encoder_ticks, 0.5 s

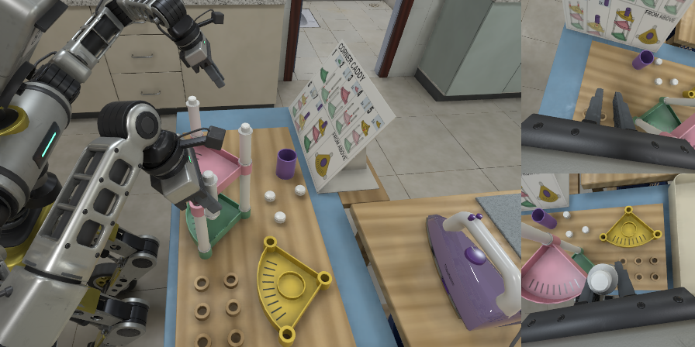R joints 110 48 -75 110 -87 95 49, 453 -167 267, 44 12 -89, 25 -97 0, 24. L joints 129 59 -100 113 -88 88 58, 459 252 256, 50 4 -87, 8 -100 0, 18. Torso joints 303. Camera 495 -547 726, 8 69 -72, 100 -7 4
3304,2594,1189,3300,1055,3128,2606,24,3513,2714,911,3337,1047,3047,2711,18,303

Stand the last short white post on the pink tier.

3326,2538,1193,3357,1075,3137,2722,0,3514,2714,911,3336,1048,3048,2711,18,303
